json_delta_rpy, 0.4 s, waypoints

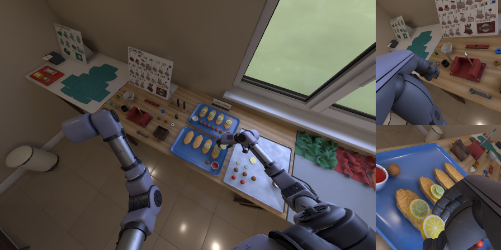R 381 -378 69, 0 0 -100, 62 79 0, 39, tips 15 16 125, 22 69 126, 5 71 125, -12 41 61, -27 39 56. L 608 166 390, 0 0 -100, -100 0 0, 96, tips 15 12 123, 26 -105 124, 5 -106 125, -16 -106 122, -40 -102 103. Base. Camera 219 -28 913, 44 -20 -88, -42 -91 0

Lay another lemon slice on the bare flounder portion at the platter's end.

{"right": {"position": {"x": 101.7, "y": 104.4, "z": -0.3}, "rotation": {"roll": -0.1, "pitch": -0.1, "yaw": 0.0}, "grip": 0.25, "thumb": {"thumb_x": 0.1, "thumb_y": 5.1, "thumb_z": -1.1}, "index": {"index_x": 0.0, "index_y": -3.0, "index_z": -0.7}, "middle": {"middle_x": 0.0, "middle_y": -1.4, "middle_z": -0.4}, "ring": {"ring_x": 0.1, "ring_y": 0.1, "ring_z": 0.0}, "little": {"little_x": 0.2, "little_y": -0.4, "little_z": 0.3}}, "left": {"rotation": {"roll": -0.1, "pitch": 0.0, "yaw": 0.0}}}
